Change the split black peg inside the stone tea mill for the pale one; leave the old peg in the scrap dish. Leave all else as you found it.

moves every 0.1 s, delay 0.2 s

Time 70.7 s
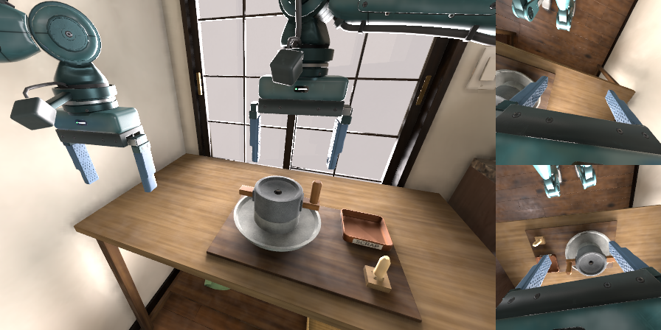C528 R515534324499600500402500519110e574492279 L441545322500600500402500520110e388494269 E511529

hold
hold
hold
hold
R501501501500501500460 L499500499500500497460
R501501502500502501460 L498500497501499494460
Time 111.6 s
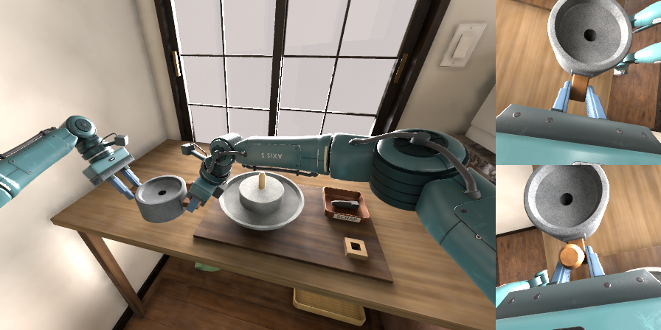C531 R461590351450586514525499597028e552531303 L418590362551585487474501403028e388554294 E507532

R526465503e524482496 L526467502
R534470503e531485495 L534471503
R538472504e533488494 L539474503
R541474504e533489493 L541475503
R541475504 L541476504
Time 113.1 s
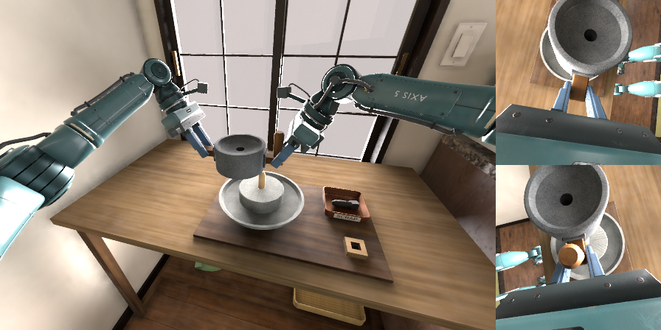C531 R518561357449585514525499597028e593521292 L475562369550585487474501403028e415543314 E507532

R514500500 L515501501
R506499500 L507499500
L502498499
R499497499
hold
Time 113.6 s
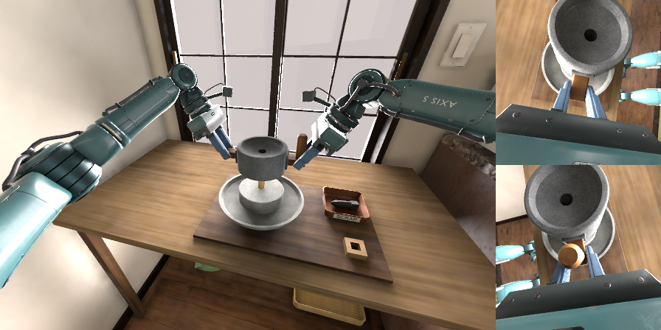C531 R530563359450585515525498597028e600522288 L487564370551585487474501404028e423543317 E507532

hold
R498498498500500501500 L499498498
R498499498 L499499497
R498502497 L499502497499500501500
R498505497499500501500 L499504497
R498509498 L500509497
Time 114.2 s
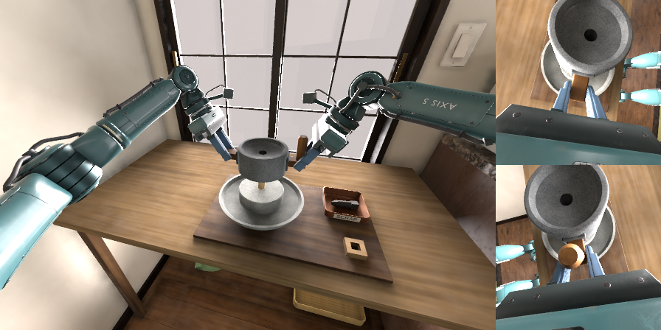C531 R530564358450585514525499597028e600523288 L488565370550585487474501404028e423544316 E507532

R498512498 L500512498
R498515498 L499515498
R498517498 L499517498
R498518499 L499518499
R498517499 L499517499
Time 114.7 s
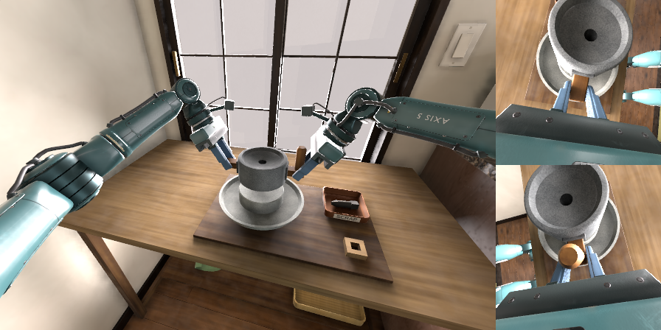C531 R530572358449585513525500597028e601526288 L488573369550585486474499404028e422548316 E507532

R498513499 L499513499
R498508498 L499508498
R498504498 L499503499
R498501499 L499501499
hold
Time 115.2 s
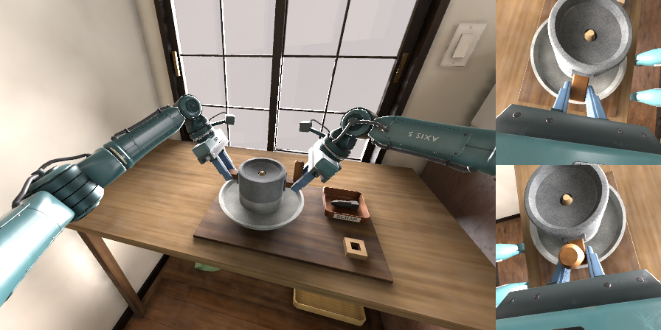C531 R530581358449585514526500597028e602531289 L488581369550586486474500404028e421553315 E507532

hold
R497503499500500500527 L500504499500500500527
hold
hold
hold
L498501500
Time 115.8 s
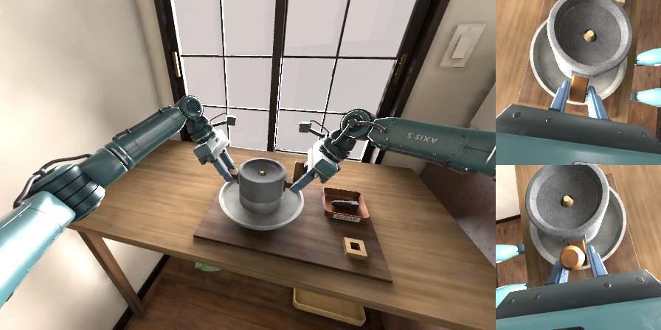C531 R530581358448584514526499597039e602531289 L488582369550586486474500404038e422553316 E507532

hold
R501499499 L498498500
R503496499 L497495500
R506490499 L495490501
R508484498 L492484503
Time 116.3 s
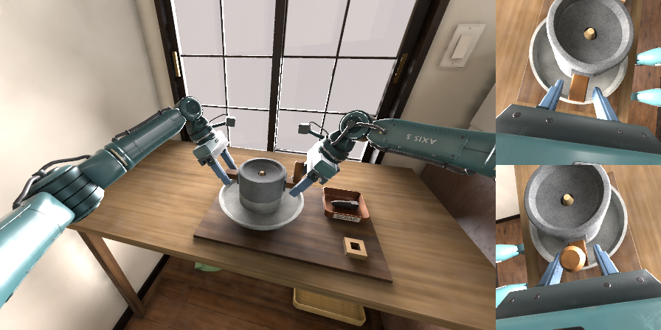C531 R530581358449585514526500597055e602531289 L488582369550586486474500404055e421553315 E507532

R511476497 L488476504
R515469496e507485491 L485468504e497479500
R518464495500500500515e507484491 L484463504500500500515
R519460495e506484491 L483459505
R518460496e505484490 L483460505
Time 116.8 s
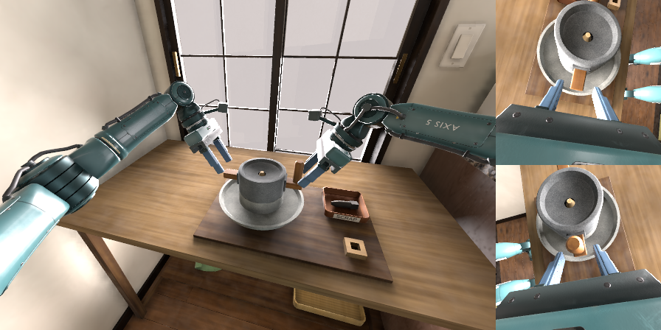C531 R535571357449585514526500597055e605527286 L482571371550586486474500404055e420547316 E507532

R516463496 L484463504
R513472497 L488471503
R508481498 L492481502
R504490499 L496490502
R501496500 L498496501
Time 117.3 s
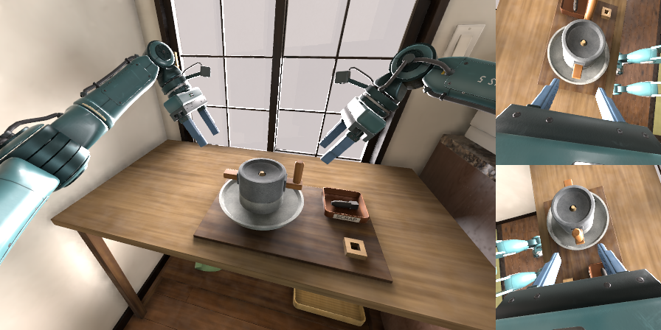C531 R544552354449585514525499597070e607520282 L474552373550586486474500404070e422535316 E507532

hold
R500500500
hold
hold
hold
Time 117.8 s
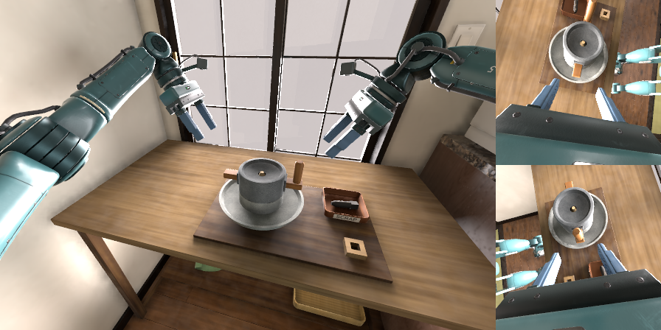C531 R545549354449585514525500597070e607519281 L473549374550586486474500404070e423533316 E507532

hold
hold
hold
hold
hold
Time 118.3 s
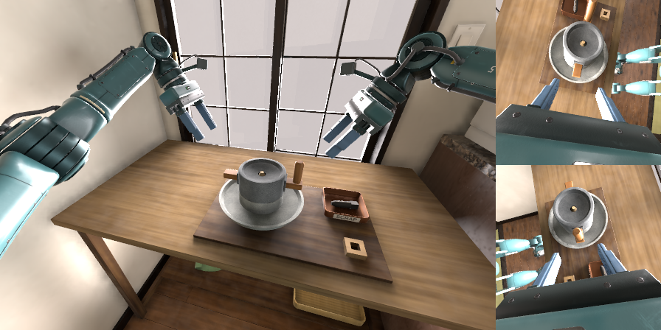C531 R545549354449585514525500597070e607519281 L473549374550586486474500404070e423533316 E507532

done
